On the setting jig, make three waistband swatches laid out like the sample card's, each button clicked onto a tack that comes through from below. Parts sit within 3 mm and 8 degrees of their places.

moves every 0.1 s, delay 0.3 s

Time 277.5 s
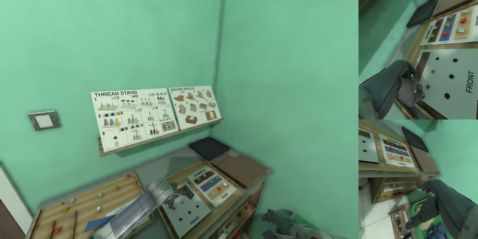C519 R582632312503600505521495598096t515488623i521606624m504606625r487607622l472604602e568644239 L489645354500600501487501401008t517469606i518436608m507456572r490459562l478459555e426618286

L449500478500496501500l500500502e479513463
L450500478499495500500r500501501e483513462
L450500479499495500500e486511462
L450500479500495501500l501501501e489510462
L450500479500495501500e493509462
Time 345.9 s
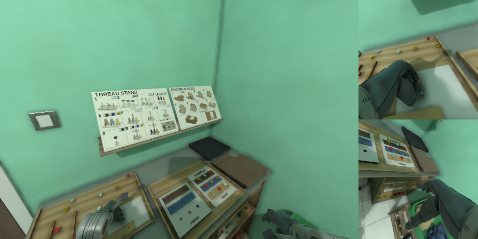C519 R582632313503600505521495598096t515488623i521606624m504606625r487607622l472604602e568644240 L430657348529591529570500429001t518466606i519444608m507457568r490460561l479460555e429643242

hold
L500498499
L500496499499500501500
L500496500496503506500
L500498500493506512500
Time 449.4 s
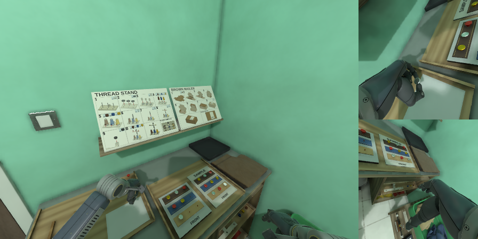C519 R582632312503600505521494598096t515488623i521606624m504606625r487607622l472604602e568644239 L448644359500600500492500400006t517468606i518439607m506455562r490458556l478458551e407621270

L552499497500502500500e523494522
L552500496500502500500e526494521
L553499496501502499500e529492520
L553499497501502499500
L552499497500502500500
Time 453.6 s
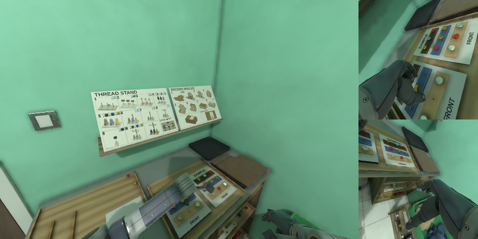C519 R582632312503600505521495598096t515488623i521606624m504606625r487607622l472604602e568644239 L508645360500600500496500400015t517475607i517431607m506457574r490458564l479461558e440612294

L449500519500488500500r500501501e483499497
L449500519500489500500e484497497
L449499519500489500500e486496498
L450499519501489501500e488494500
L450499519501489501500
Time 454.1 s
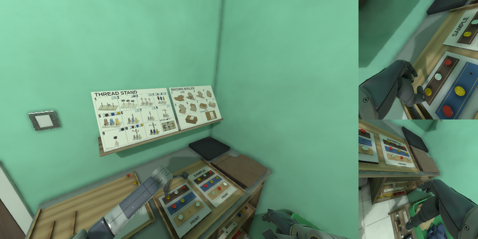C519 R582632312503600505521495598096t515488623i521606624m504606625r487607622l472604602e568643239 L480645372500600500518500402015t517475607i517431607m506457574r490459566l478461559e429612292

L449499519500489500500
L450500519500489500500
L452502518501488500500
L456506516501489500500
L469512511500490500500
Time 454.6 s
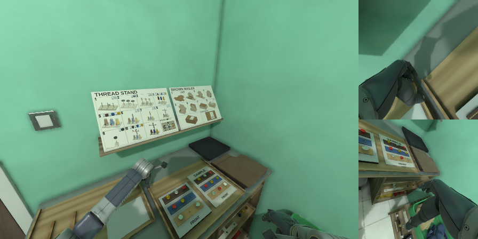C519 R582632312503600505521494598096t515488623i521606624m504606625r487607622l472604602e568644239 L451645383500600500538499408015t517475607i517431607m506457574r490460566l478461559e422609291

L483516505500492501500
L494510502501495501500
L499503500
hold
hold
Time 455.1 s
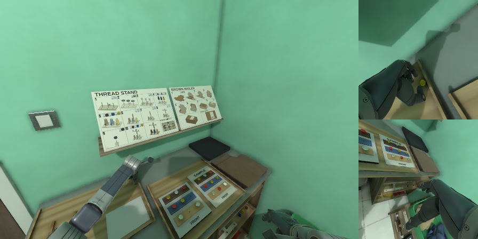C519 R582632312503600505521494598096t515488623i521606624m504606625r487607622l472604602e568644239 L431650391500600499556499417015t517475607i517431607m506457574r490460566l478461559e422606293

hold
hold
L501499498
hold
L500500499
hold
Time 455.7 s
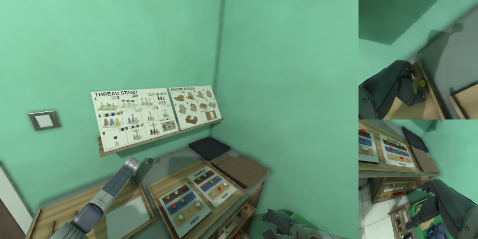C519 R582632312503600505521495598096t515488623i521606624m504606625r487607622l472604602e568644239 L431651391500600500557500418015t517475607i517431607m506457574r490460566l478461559e422606293

hold
L500505499
L501512499e501500500
L501514499
L500511499t500496499i500504500
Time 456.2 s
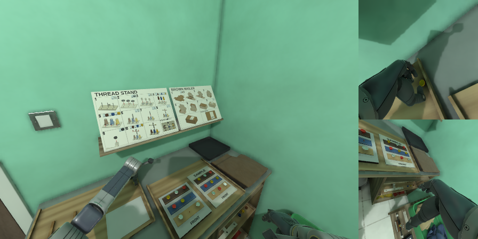C519 R582632312503600505521495598096t515488623i521606624m504606625r487607622l472604602e568644239 L431651391500600500557500418015t517475607i517431607m506457574r490460566l478461559e423606293

L500508499t500495499i500505500
L500504499t500496500
Lt500498500i500505500
Lt500499500
Lt500498500i500505500
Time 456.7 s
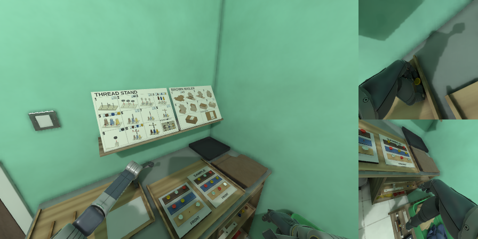C519 R582632312503600505521495598096t515488623i521606624m504606625r487607622l472604602e568644239 L431658391500600500557500418010t517471606i517435608m506457574r490460566l478461559e423608293

Lt500501500i500501500
Lt501499499i501503499m500500499r500500499
Lt501496497i501505497m500500497r500500497l501500497
L500498499t501494497i501506497
L501490499500502500500t500494498i501507498m500500497r500500497
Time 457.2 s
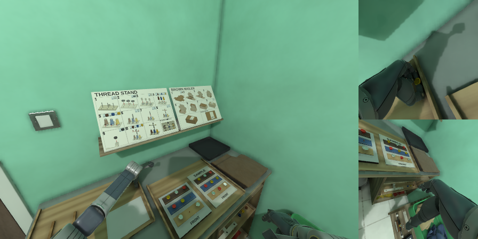C519 R582632312503600505521494598096t515488623i521606624m504606625r487607622l472604602e568644239 L431658391500600500557500418008t517470607i518438608m506457574r490460566l478461559e423608293

L503479498500503500500m500500497r500500497l501499498
L513474494500506500500m500500497l501499498
L526474491500510500500t500494498i501507497m500500497r500500497l500499498
L537480488500512500500m500500497l500500498
L545487486500512500500m500500497r500499497l500500498
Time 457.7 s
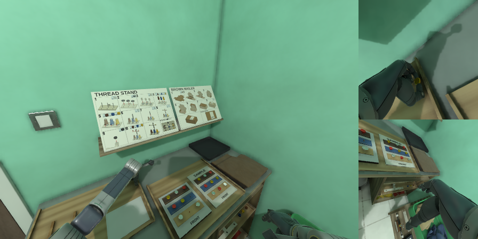C519 R582632312503600505521495598096t515488623i521606624m504606625r487607622l472604602e568644239 L433652391500600500554500416005t518468606i518439608m507457570r490460562l479460555e422607293

L548493486500511500500e508502502
L547495486500511500500m500500497r500499498l500499498e509501503
L547497485500511500500e511502503
L548499485500512499500
L548500485499512499500m500499499r500499499l500499499
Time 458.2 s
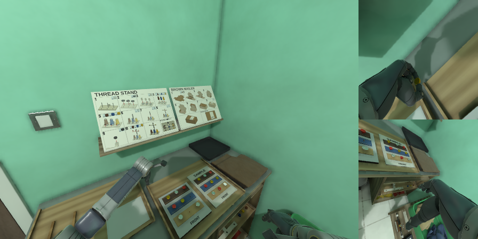C519 R582632312503600505521495598096t515488623i521606624m504606625r487607622l472604602e568644239 L456644384500600501535501406005t517468606i518439608m507457565r490459558l479460552e423609292

L547500485499511500500
L547499486500511500500
L547499486500512499500m500499500r499499499
L547499485500512499500e517496505
L546499485500511500500e518494506
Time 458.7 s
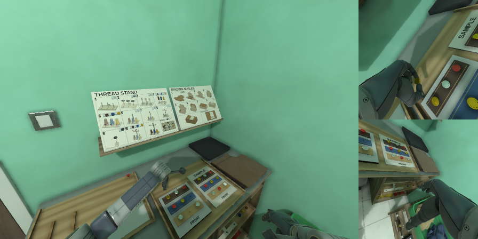C519 R582632312503600505521495598096t515488623i521606624m504606625r487607622l472604602e568644239 L483644376500600500513500401006t517468606i518439608m507456563r490458557l478458551e431610294

L544501486500511500500
L540504487500511500500
L528509491501510499500
L515512495501508499500
L505509497500505500500
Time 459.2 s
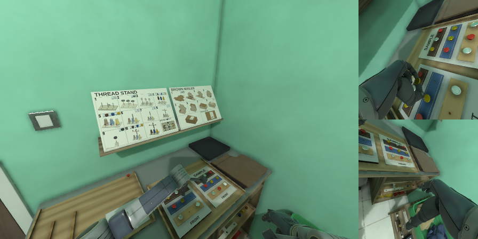C519 R582632312503600505521495598096t515488623i521606624m504606625r487607622l472604602e568644239 L506644369500600500493500400006t517468606i518439608m507455563r489458556l478458550e442608297

hold
hold
hold
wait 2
L498499499
hold
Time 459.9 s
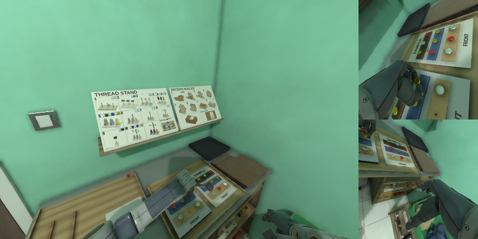C519 R582632312503600505521495598096t515488623i521606624m504606625r487607622l472604602e568644239 L515648367500600500481500402006t517468606i518439608m507455563r489458556l478458550e445610296

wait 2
L500504499
L500508499
L500509498
L499508498t501496498i501505497
L499505499t500499499i500502499
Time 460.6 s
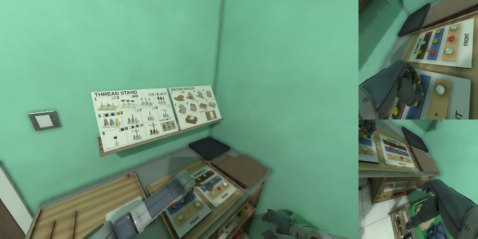C519 R582632312503600505521495598096t515488623i521606624m504606625r487607622l472604602e568644239 L515649367500600500481500402006t517468606i518439608m507455563r489458556l478458550e445610296

L499502500t500501500i500499500
L499501499t500502500i500498500
Lt500504500i500497500
Lt499505500i499496499
Lt499505500i499495500m500501505r500500503l500502504
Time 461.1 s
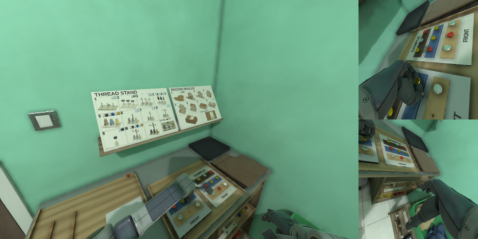C519 R582632312503600505521495598096t515488623i521606624m504606625r487607622l472604602e568644239 L515653367500600500481500402007t518468606i518438608m507455563r489458556l478458550e445612295

Lm500501506r500501504l500501503
L499497499t500501500m500500506r500502507l501502505
L498488500500499500500m500500506r500500504l501501502
L493480501500498500500m500501505r500500504
L479480505500496500500l500500502e487493504
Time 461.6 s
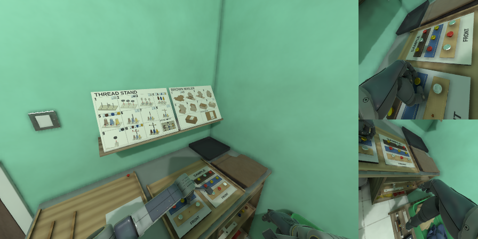C519 R582632312503600505521495598096t515488623i521606624m504606625r487607622l472604602e568644239 L515653367500600500481500402016t517475606i517432608m507456567r490458559l478460553e445612295

L464485509500495500500m500500502r500500502e479496501
L455491512500495500500r500500502e476500497
L452497512500494500500l501500502e476503494
L452499513500494500500r500501501e477503494
L452499513500494500500e478502494
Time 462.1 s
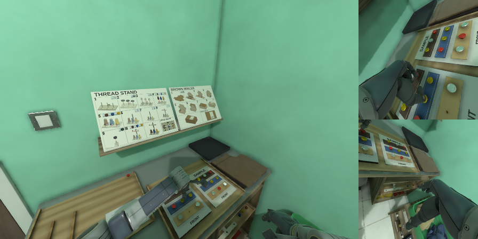C519 R582632312503600505521495598096t515488623i521606624m504606625r487607622l472604602e568643239 L506645369500600500486500401016t517475606i517431608m507457574r490459564l478461557e440609296

L452499513500494500500l500500501e480501494
L452500513500494500500e482499494
L452500513500495500500
L452500513500495500500
L452503513500494500500
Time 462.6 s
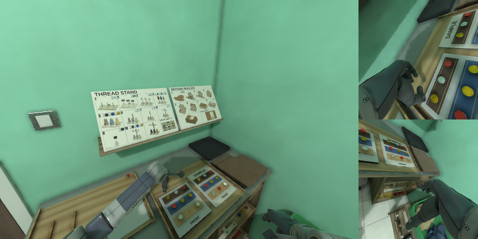C519 R582632312503600505521495598096t515488623i521606624m504606625r487607622l472604602e569643239 L479644377500600500497500400016t517475606i517431608m507456574r490460566l479461559e427610293

L452507512500494500500
L452508513501494500500
L452509513501494500500e489494499
L452509513500494500500
L452509513500494501500
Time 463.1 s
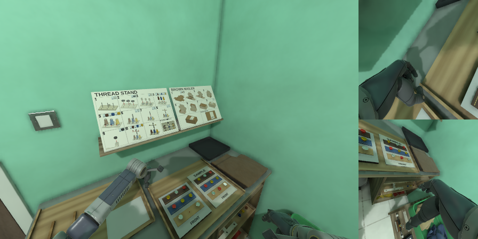C519 R582632312503600505521495598096t515488623i521606624m504606625r487607622l472604602e568644239 L453647385500600500508500400016t517475606i517431608m507456574r490460566l478461559e419610290

L453508512501495501500
L453506512501495500500
L455505512500494500500
L460503511500494500500
L474501507501495500500
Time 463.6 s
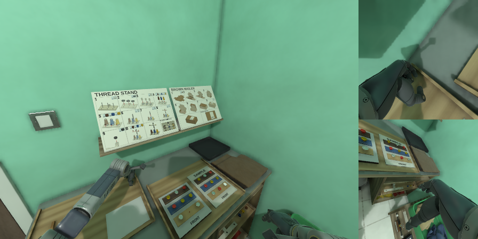C519 R582632312503600505521494598096t515488623i521606624m504606625r487607622l472604602e568644239 L429652392500600500518500402016t517475606i517431608m507456574r490460566l478461559e415607290

L487499503501496501500
L495499500
hold
L500499499500499500500
L500499499
